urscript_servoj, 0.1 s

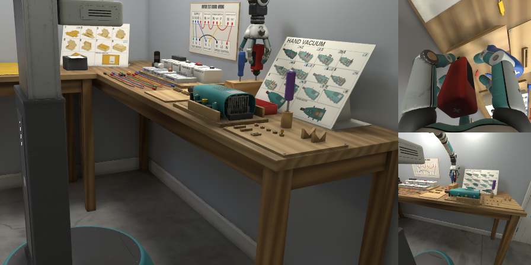R joints -1 69 48 0 62 -101, 790 11 1010, 2 -1 -100, -21 98 -1, 68, tips 0 -42 147, 40 -13 147, 24 34 146, -25 34 147, -41 -13 147. Torso joints 856. Base. Camera -278 -1449 1179, 47 84 -27, 88 -47 4
servoj([-0.0156, 1.2045, 0.8383, -0.0079, 1.0738, -1.7623])
rq_move(145)
set_thumb([0.000, -0.042, 0.147])
set_index([0.040, -0.013, 0.147])
set_middle([0.024, 0.034, 0.146])
set_ring([-0.025, 0.034, 0.147])
set_little([-0.041, -0.013, 0.147])
set_torso([0.856])
set_base([0.000, 0.000, 0.0000])

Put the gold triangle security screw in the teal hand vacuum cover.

servoj([-0.0154, 1.1435, 0.8520, -0.0077, 1.1217, -1.7630])
set_thumb([0.000, -0.043, 0.146])
set_index([0.040, -0.012, 0.146])
set_middle([0.025, 0.034, 0.146])
set_ring([-0.026, 0.035, 0.146])
set_little([-0.041, -0.013, 0.146])
set_base([0.000, 0.000, 0.0001])
